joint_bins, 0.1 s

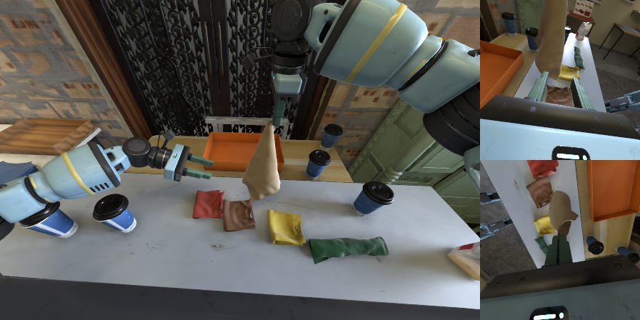R joints 123 15 -83 71 100 -104 -32, 546 -74 401, -1 1 -100, 100 0 -1, 2. L joints 82 53 -75 96 141 -47 -79, 502 126 239, 4 -94 -35, -100 -5 0, 45. Torso joints 460. Base. Head 3 45. Camera 161 4 630, 71 4 -71, 5 -100 0

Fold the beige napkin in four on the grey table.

128 128 128 128 128 128 128 11 128 128 128 128 128 128 128 104 128 128 128 128 128 128
